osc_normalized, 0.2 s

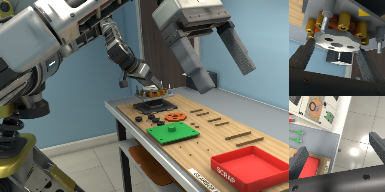R 470 -514 289, 37 -41 -83, -74 -67 0, 110. L 433 230 103, 58 40 -71, -58 82 -1, 75. Base. Camera 328 -906 378, 6 96 -27, 99 -8 -8

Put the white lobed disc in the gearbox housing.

[0.000, 0.000, 0.000, 0.000, 0.000, 0.000, -1.00, 0.006, -0.001, -0.007, 0.000, 0.000, 0.000, -0.20, 0.000, 0.000, 0.000]
